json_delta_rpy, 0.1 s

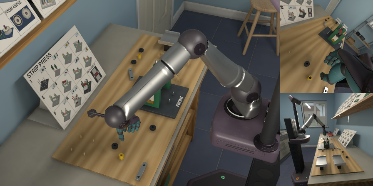R 458 278 129, 0 -1 -100, 9 -100 1, 34, tips 15 22 124, 21 71 125, 3 72 125, -12 71 122, -28 74 110. Base. Camera 15 1202 1237, 28 -70 -66, -93 -38 0

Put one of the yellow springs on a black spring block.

{"arm": {"position": {"x": -0.2, "y": 6.0, "z": -17.3}}}
